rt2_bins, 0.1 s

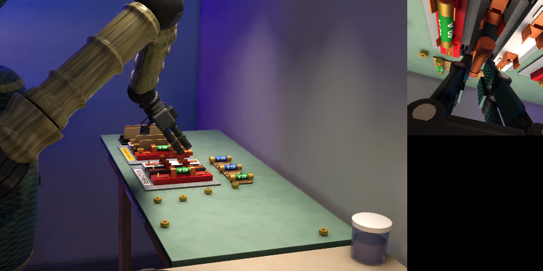R 698 237 107, 58 -8 -81, 12 99 -1, 20. Base. Camera -19 -1398 621, 42 87 -26, 90 -43 3

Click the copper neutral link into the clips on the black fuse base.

0 126 129 125 128 128 128 254 128 128 128
